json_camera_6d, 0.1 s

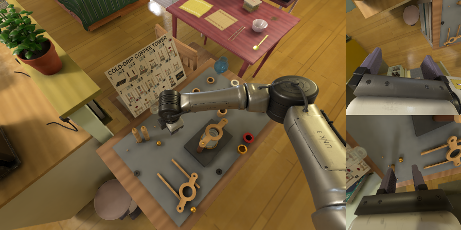R -8 47 688, 0 45 89, 55 74 -38, 39. L -525 140 229, 0 45 89, 97 -23 12, 94. Base. Head -15 63. Camera 838, 0 -45 -89
{"right": {"position": [-0.008, 0.047, 0.688], "rotation": [0.834, -0.493, 0.247, 0.551, 0.743, -0.380], "gripper": 0.039}, "left": {"position": [-0.525, 0.140, 0.229], "rotation": [-0.254, -0.864, 0.434, 0.967, -0.226, 0.115], "gripper": 0.094}, "base": [0.000, 0.000, 0.000], "head": [-0.255, 1.105]}

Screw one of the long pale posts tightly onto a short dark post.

{"right": {"position": [-0.068, 0.046, 0.689], "rotation": [0.866, -0.447, 0.223, 0.500, 0.771, -0.394], "gripper": 0.039}, "left": {"position": [-0.525, 0.140, 0.229], "rotation": [-0.254, -0.865, 0.433, 0.967, -0.227, 0.114], "gripper": 0.094}, "base": [0.000, 0.000, 0.000], "head": [-0.252, 1.105]}
